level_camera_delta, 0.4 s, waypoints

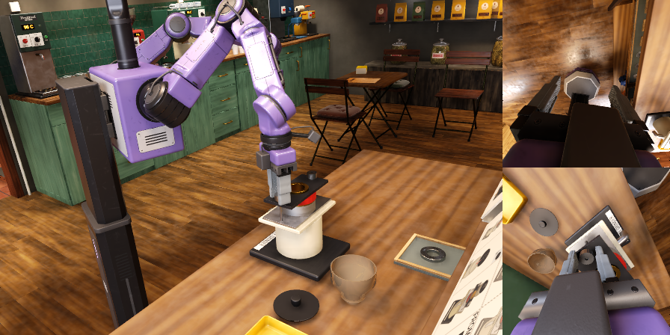R 32 432 874, 0 100 0, -38 0 92, 36. L 53 379 1591, 0 100 0, 52 0 -85, 94. Base. Camera 633, -3 38 93, 100 8 0

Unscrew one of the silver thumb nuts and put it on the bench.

R500500500500498500464 L500500500 B500500500
